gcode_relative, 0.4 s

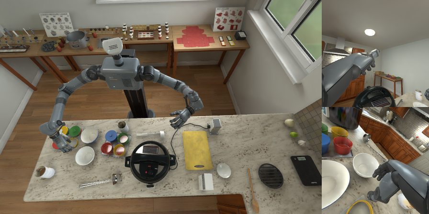R 599 -380 133, -8 5 -100, 84 54 -4, 44, tips 17 16 123, 26 77 125, 6 77 125, -15 77 121. L 506 400 441, 31 -86 -41, -75 5 -66, 0, tips 67 -95 80, 27 -81 105, 6 -85 111, -16 -79 106. Base. Camera 899 373 1272, -51 -4 -86, -4 100 -1

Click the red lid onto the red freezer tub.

T1 G91 G1 X-10.0 Y-82.1 Z-13.3 A-1.9 B-2.4 C15.0 S44.0
